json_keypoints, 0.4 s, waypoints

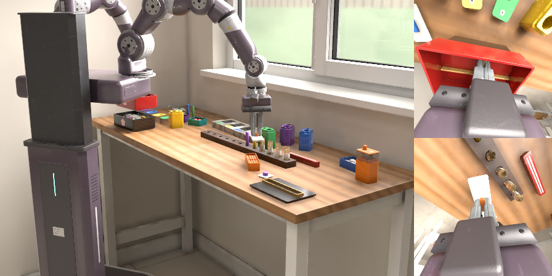R 81 -625 933, 0 -1 -100, 41 -91 1, 11. L 446 20 934, 0 0 -100, -48 -88 0, 4. Base. Camera -1620 -1144 1371, 90 37 -25, 38 -93 -1
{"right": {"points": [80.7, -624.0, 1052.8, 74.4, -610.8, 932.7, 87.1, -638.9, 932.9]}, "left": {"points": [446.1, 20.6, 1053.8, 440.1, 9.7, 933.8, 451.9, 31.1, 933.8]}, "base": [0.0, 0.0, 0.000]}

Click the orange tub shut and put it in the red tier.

{"right": {"points": [65.6, -621.8, 1038.1, 61.5, -613.0, 918.1, 69.7, -631.2, 918.1]}, "left": {"points": [437.7, 25.7, 1041.0, 432.7, 16.8, 921.1, 442.3, 34.3, 921.0]}}
